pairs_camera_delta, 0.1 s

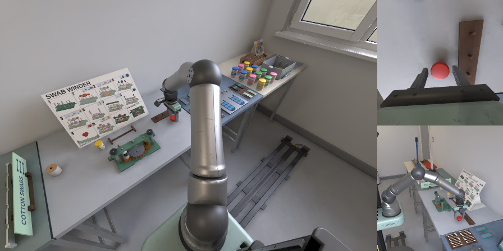R -95 -52 931, 0 68 73, -63 -57 52, 62. Base. Camera 675, 0 -68 -73

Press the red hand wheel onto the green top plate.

position x=+0 y=+1 z=+1 rotation rx=+0.1 ry=+0.1 rz=+0.1
